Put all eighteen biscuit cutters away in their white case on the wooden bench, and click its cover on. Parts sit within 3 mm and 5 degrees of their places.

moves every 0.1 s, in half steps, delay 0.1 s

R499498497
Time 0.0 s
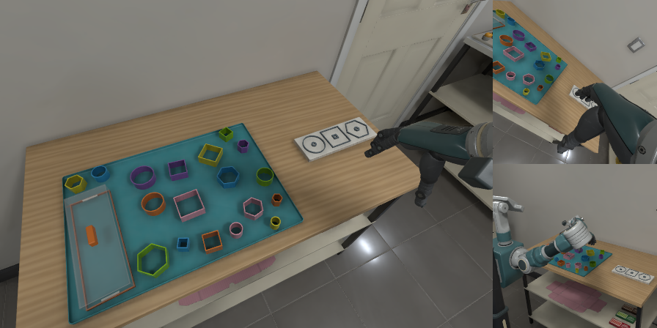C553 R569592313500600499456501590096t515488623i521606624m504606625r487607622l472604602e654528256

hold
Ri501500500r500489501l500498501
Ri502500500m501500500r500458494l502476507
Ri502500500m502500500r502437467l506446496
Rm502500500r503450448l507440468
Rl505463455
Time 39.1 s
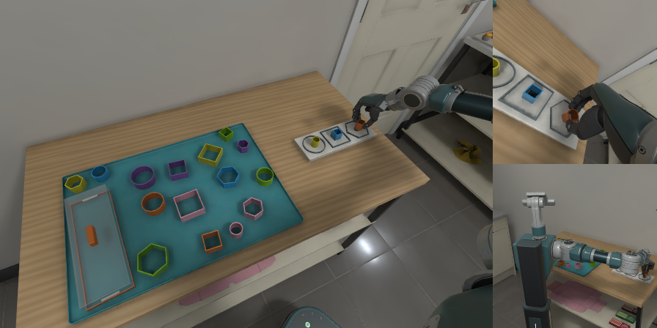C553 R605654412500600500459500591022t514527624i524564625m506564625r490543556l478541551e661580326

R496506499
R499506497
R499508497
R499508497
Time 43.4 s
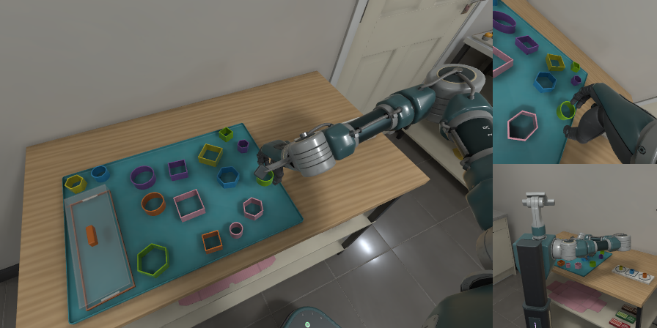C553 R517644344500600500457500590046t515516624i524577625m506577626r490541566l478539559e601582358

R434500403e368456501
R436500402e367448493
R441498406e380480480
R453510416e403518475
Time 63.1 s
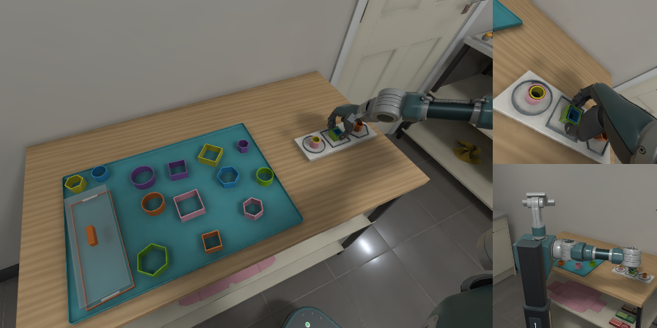C553 R583658402500600500459500591035t514521624i523571625m507571626r489543556l478541551e655577333

R501498498t500497500i500503500m500503500
R499488497t500492500i500508500m500509500r500500503l500500502
R499472497i500508500m500509500r500499504l500499503
R492458491r500498507l501498506
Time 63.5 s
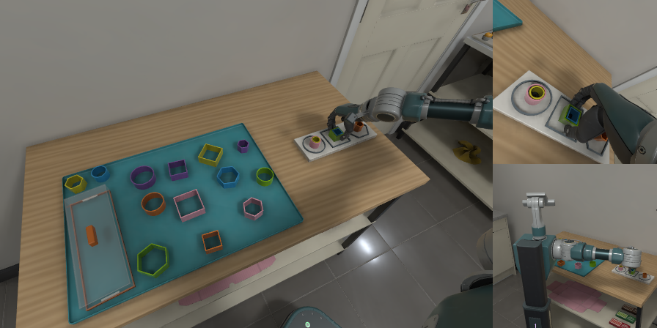C553 R583654402500600500459500591051t514514624i523579626m507580626r490542559l478541554e655577333

R481448481
R459448465500502500500t501499500r500500503l500500503
R435460448500504500500r500500502l500500502
R418478436500504500500r500500502
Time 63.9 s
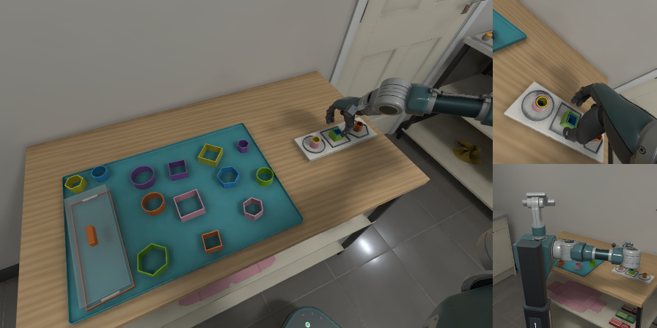C553 R575646396500600500460500592053t515513624i523580625m507581626r490541564l478540558e655577333

R413492432500504500500
R414496430500504500500r500500502l501500501
R415498428500504500500
R417500427500504500500e442502546
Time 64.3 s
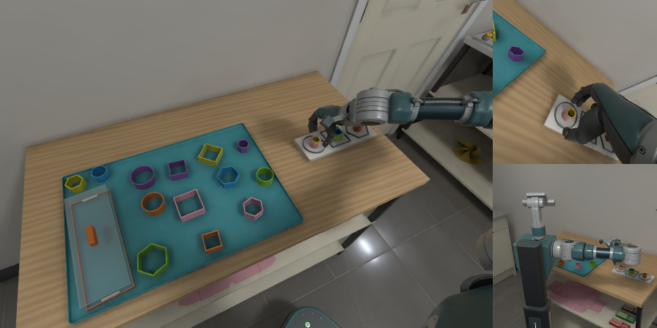C553 R557645381500600500463500593053t515513624i523580625m507581626r490541566l479539559e646578341

R418500425500504500500
R418498425500504500500e422496549
R418500425500504500500e412494548
R418496425500504500500
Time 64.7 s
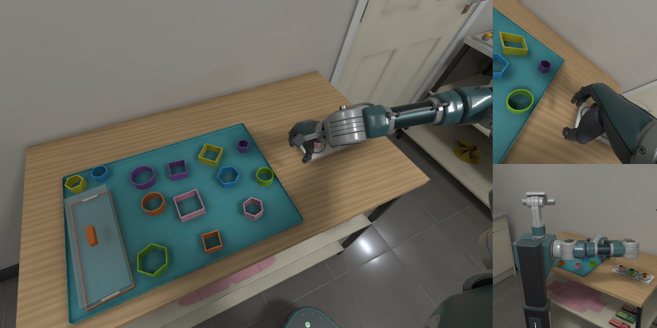C553 R539645366500600500466499594053t515513624i523580625m507581626r490541566l479539559e629577351

R421500422
R421498422500504500500
R422498420500504500500e382500523
R422498420500504500500
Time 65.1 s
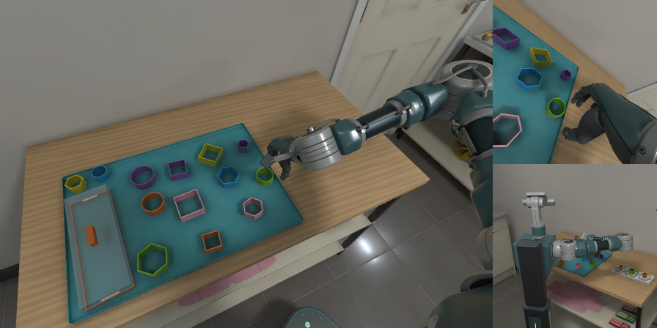C553 R523645350500600500468500595053t515513624i523580625m507581626r490541566l479539559e606578358

R424498421500504500500
R424500419500504500500
R427500418500504500500e380510486
R427500418500504500500e384506479
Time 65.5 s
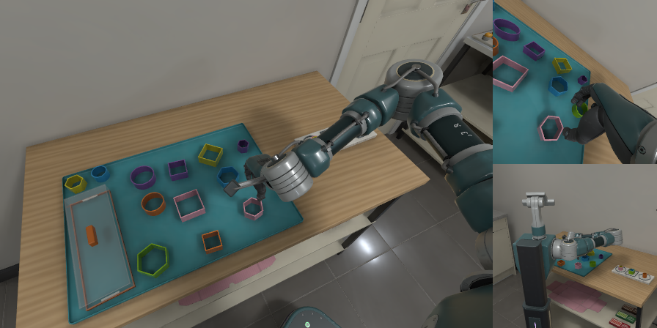C553 R505645331500600500472500596053t515513624i523580625m507581626r490541566l479539559e580580357

R427498418500504500500e386508469
R427498416500504500500e392512463
R428500414500504500500e394514453
R436506421500504500500e408504454
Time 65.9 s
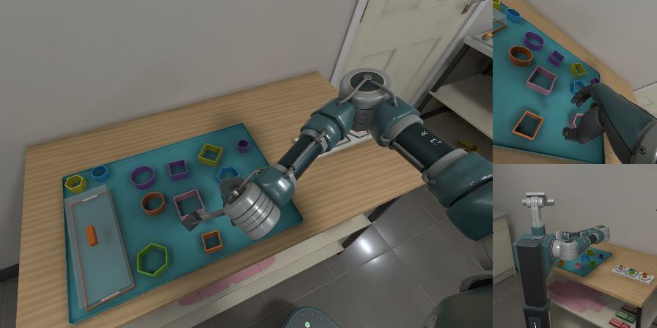C553 R491645316500600500475500597053t515513624i523580625m507581626r490541566l479539559e556582349

R448514436e423490454
R466520459e452498469
R482526477e475512481
R495526490e492514493
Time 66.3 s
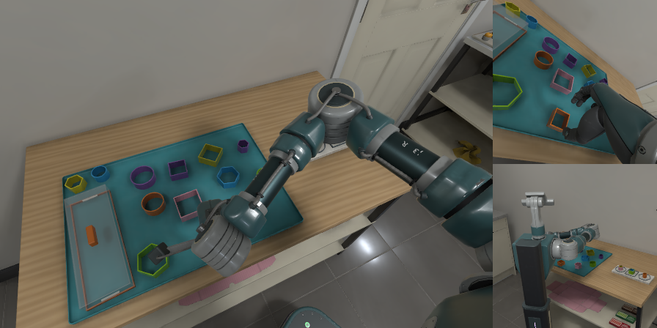C553 R483649307500600500476500597053t515513624i523580625m507581626r490541566l479539559e544583341

R499518496e497508497
R499510497
R499502497500502500500
hold
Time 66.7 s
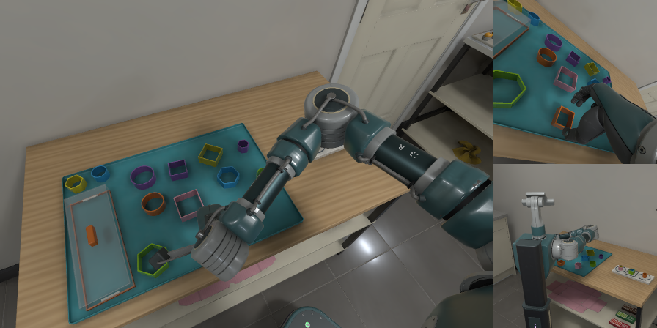C553 R483652306500600500476500597053t515513624i523580625m507581626r490541566l479539559e543584341

hold
R501500496500496500500
R501504496500492500500
R499528497500490500500
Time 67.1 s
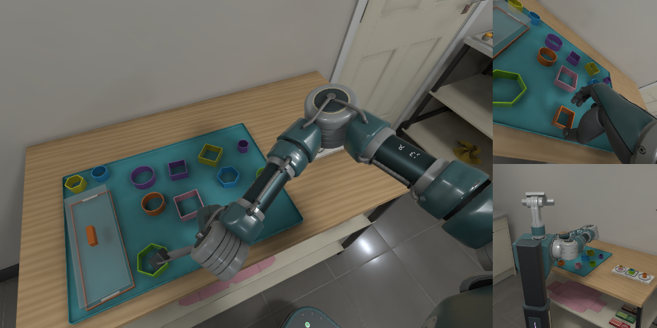C553 R483652306500600500474500597053t515513624i523580625m507581626r490541566l479539559e544584341

R499550497500488500500
R501544498
R501524498
R501510498
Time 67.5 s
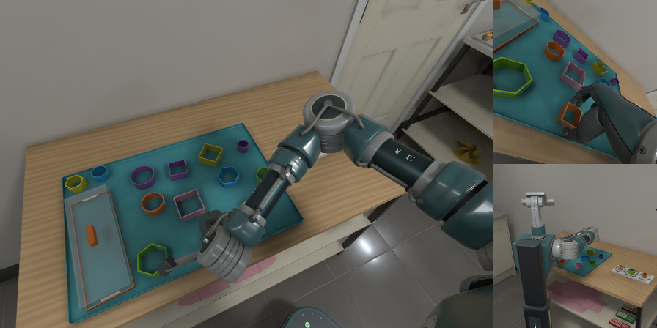C553 R483660306500600500469500595053t515513624i523580625m507581626r490541566l479539559e544588341

hold
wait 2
Rt500505500i500495500m500494500
hold
Rt500505500i500495500m500494500
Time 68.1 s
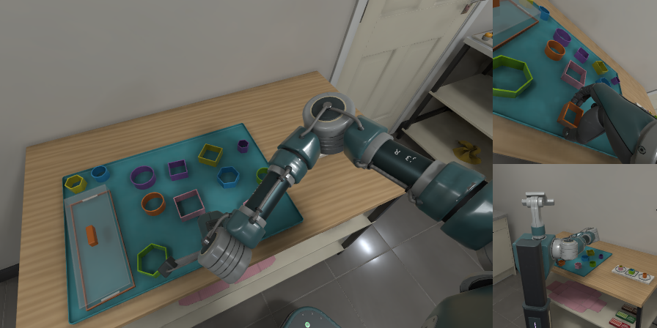C553 R483661306500600500469500595046t515516624i523577626m507577626r490541566l479539559e544588341

Rt500504500i500495500m500494500
Rt500504500i500495500m500494500
Rt500499500i500498500m500499499
Rt500505499m500498498r500500499
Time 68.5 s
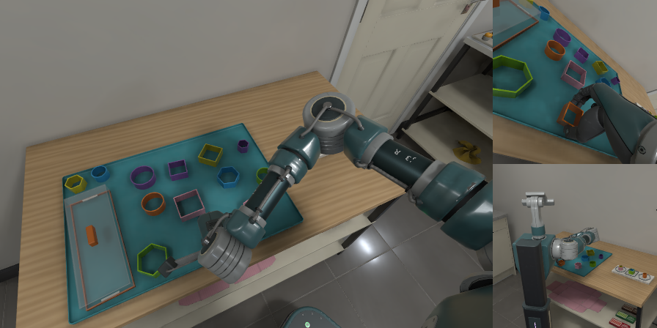C553 R483661306500600500469500595041t515517625i523573626m507573626r490541566l479539559e544588341

Rt500510498i500497499m499496498r500500497l500500498
Rt501514498i500495499m499494499
Rt501512498r500500497l501500497
R501490498i499494499m500493498r500500497
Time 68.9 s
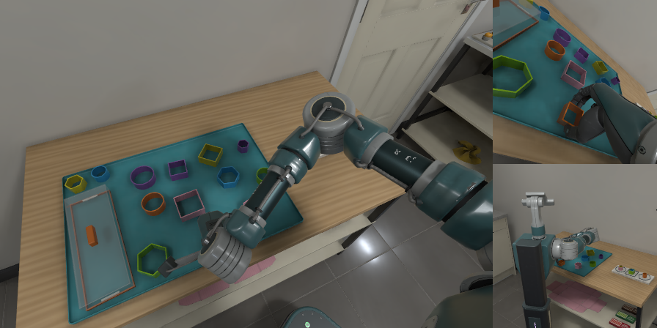C553 R483661306500600500469500595040t515519624i524573625m506573626r490541563l479539557e544588341

R501474498m500493498l501501498e501478504
R505458504r500500497l500500498
R514444513
R531438534500498500500t500512498i500494499r500501497l500500498
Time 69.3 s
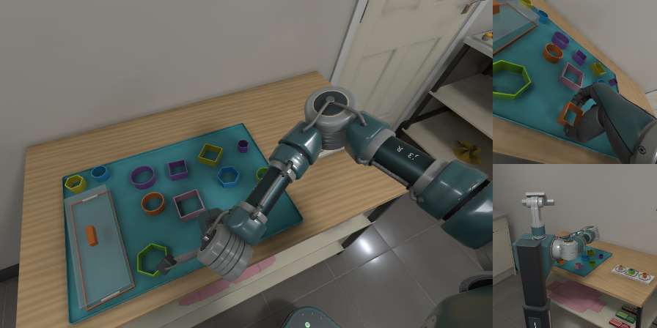C553 R484653308500600500469500595039t516519624i523573625m506573625r490540560l479540554e546583343

R547438554
R561452569500498500500r500501497l500501498e591462550
R569466576500498500500e605470546
R572480580500496500500e612478538
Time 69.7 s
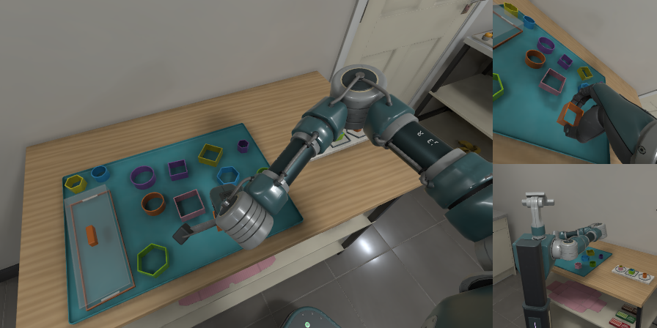C553 R496642322500600500467500594039t515519624i524573625m506573625r490541557l478541552e564576353

R572490580r500501499l500501499e616484531
R575496578501498498500
R575498577501498498500
R577502577
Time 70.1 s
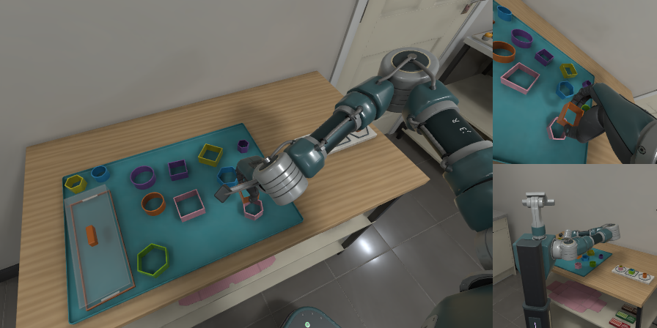C553 R511641339500600500465500594039t515519624i524573625m506573625r490542556l478541551e589574358

R577500577502498501500
R578498575502496501500e623500485
R580498574e624500477
R581498572500498500500e617504468
